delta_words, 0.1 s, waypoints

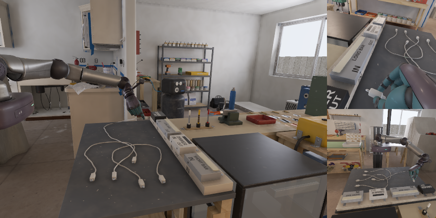R -107 324 1091, 46 89 7, 16 -1 -99, 1, tips 16 36 124, 16 60 125, 7 45 63, -10 43 56, -22 42 51. Base. Camera 394, 1 25 97, 100 -3 0

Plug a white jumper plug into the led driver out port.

R right 10 down 18 away 42 ccw 12 close 1t501512496i502487495m500499501r500500500l500500500 B500500500
